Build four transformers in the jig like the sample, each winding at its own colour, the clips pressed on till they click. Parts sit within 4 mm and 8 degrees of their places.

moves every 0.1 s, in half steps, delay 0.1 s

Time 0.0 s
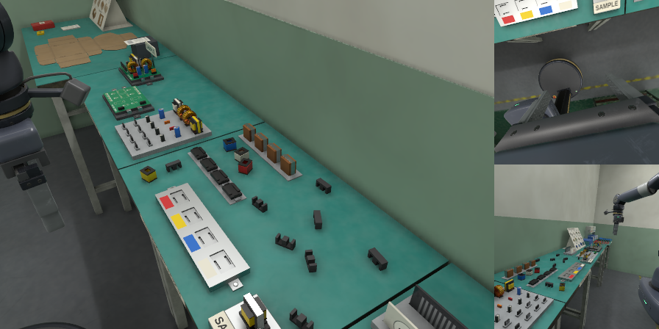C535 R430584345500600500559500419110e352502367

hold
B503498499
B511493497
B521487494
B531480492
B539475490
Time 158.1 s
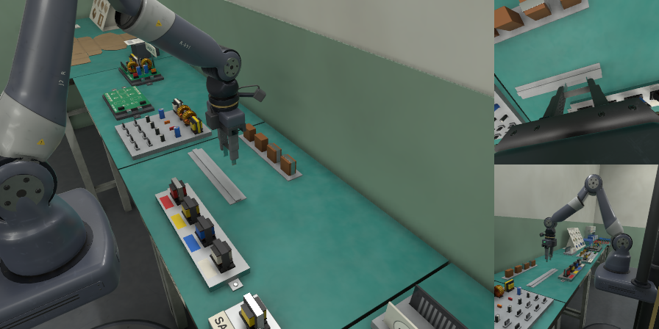C535 R482632438500600500549500413044e436511400

R452504406
R459502416
R471502438
R482502462
R492500482
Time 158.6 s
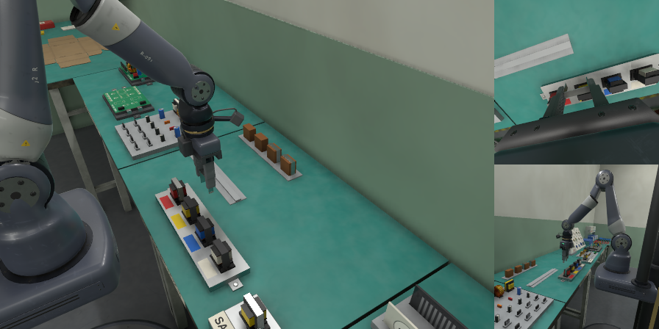C535 R472633417500600500549500413044e430506390

hold
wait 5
R500500500
hold
hold
R484502490
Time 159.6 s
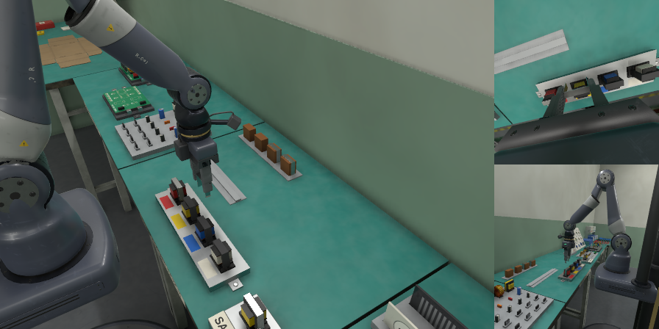C535 R471633416500600500549500413044e430506389

R468504479
R463506477
R467506480
R479506488
R490506493
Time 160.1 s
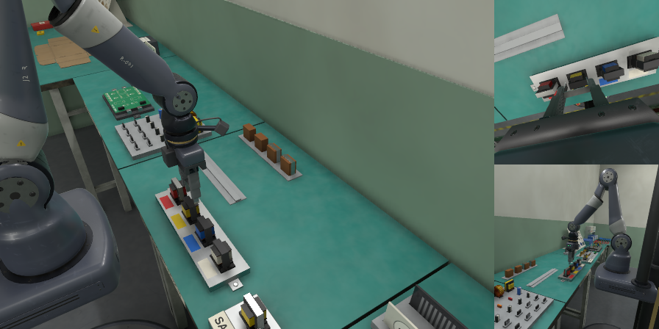C535 R463635411500600500549500413044e426504387

R497506497
R499508498
R499512498
R499516498
R502522499
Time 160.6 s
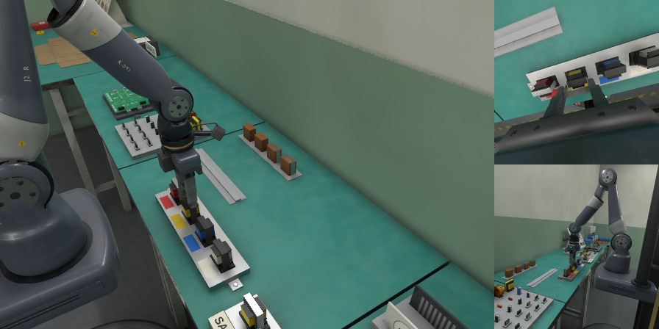C535 R462637411500600500549500413044e428505389

R502528499
R500528500
R497526499
R497522499
R500520500
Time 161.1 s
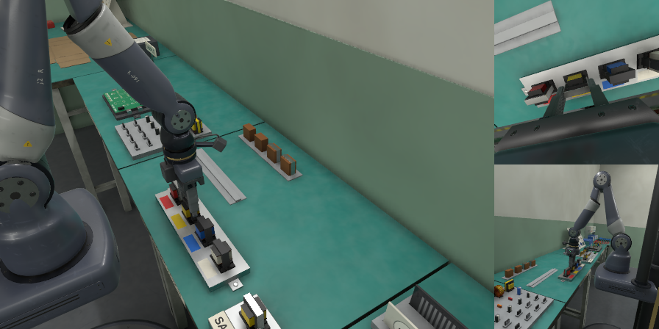C535 R463645411500600500549500413044e435509393

R500516500
R500518500
R500520500
hold
hold
R500510500
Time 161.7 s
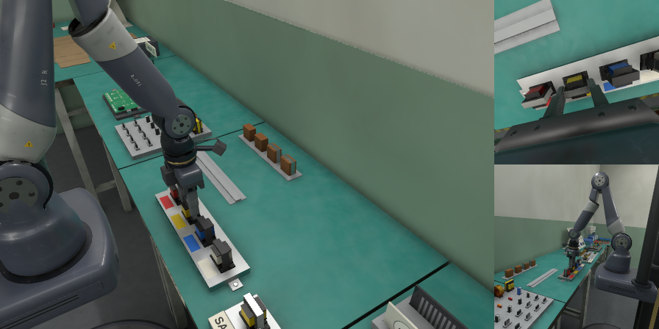C535 R463646411500600500549500413045e436509394

R500502500
R500498500
R500494500
hold
hold
